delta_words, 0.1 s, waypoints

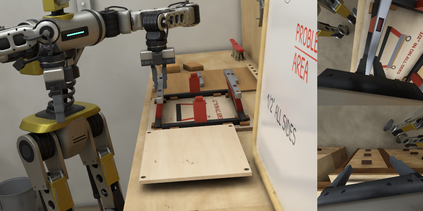R -287 334 1161, 0 100 1, -20 -1 98, 110. L -30 380 1525, 0 100 0, 100 0 -2, 19. Base. Camera 492, -3 28 96, 100 10 0

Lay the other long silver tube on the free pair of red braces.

R up 1 L down 6 tipaway 0 close 19 B500500500
